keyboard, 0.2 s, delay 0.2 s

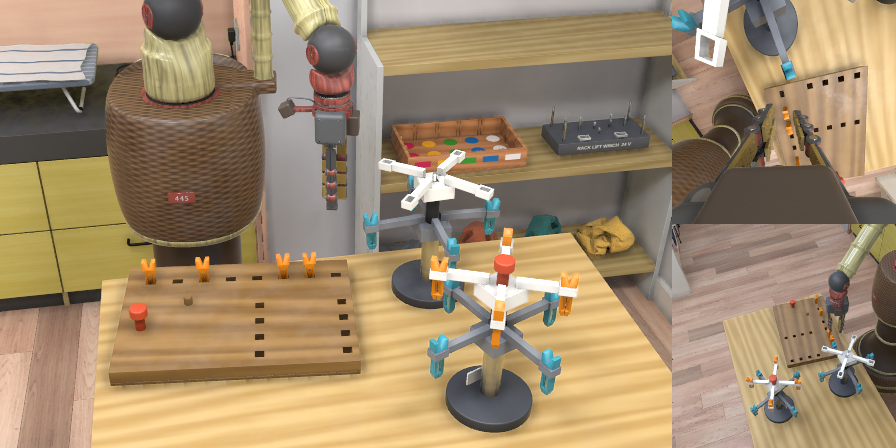R -7 844 1425, 1 100 0, -11 0 -99, 29. Camera 1059, 0 54 84, 100 0 0

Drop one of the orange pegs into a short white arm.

> a11 f30 w1 q4
